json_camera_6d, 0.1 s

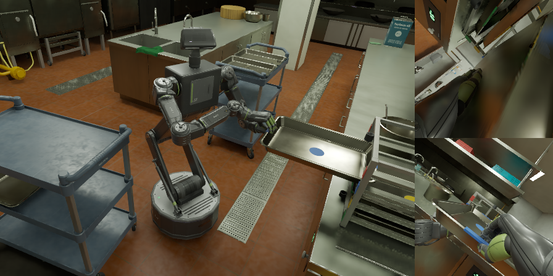R 319 -41 1418, 55 77 32, 79 -36 -49, 0, tips 16 39 122, 21 52 124, 4 49 124, -13 48 121, -28 50 109. L 491 -13 1375, 14 -50 -85, -15 -86 48, 28, tips 49 -105 74, 28 -143 97, 6 -153 102, -17 -144 99, -40 -124 84. Base. Camera 1762, 7 -83 -55
{"right": {"position": [0.319, -0.041, 1.418], "rotation": [0.262, -0.529, 0.807, 0.790, -0.363, -0.495], "gripper": 0.000, "thumb": [0.016, 0.039, 0.122], "index": [0.021, 0.052, 0.124], "middle": [0.004, 0.049, 0.124], "ring": [-0.013, 0.048, 0.121], "little": [-0.028, 0.050, 0.109]}, "left": {"position": [0.491, -0.013, 1.375], "rotation": [0.978, -0.061, 0.200, -0.152, -0.864, 0.479], "gripper": 0.028, "thumb": [0.049, -0.105, 0.074], "index": [0.028, -0.143, 0.097], "middle": [0.006, -0.153, 0.102], "ring": [-0.017, -0.144, 0.099], "little": [-0.040, -0.124, 0.084]}, "base": [0.000, 0.000, 0.000]}

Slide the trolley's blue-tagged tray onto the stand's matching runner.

{"right": {"position": [0.335, -0.033, 1.413], "rotation": [0.263, -0.529, 0.807, 0.791, -0.361, -0.494], "gripper": 0.000, "thumb": [0.014, 0.070, 0.107], "index": [0.018, 0.026, 0.107], "middle": [0.006, 0.032, 0.113], "ring": [-0.012, 0.046, 0.120], "little": [-0.028, 0.050, 0.109]}, "left": {"position": [0.477, -0.006, 1.388], "rotation": [0.978, -0.058, 0.199, -0.150, -0.859, 0.490], "gripper": 0.025, "thumb": [0.051, -0.105, 0.074], "index": [0.027, -0.141, 0.100], "middle": [0.006, -0.150, 0.106], "ring": [-0.018, -0.145, 0.098], "little": [-0.040, -0.124, 0.084]}, "base": [0.000, 0.000, 0.000]}
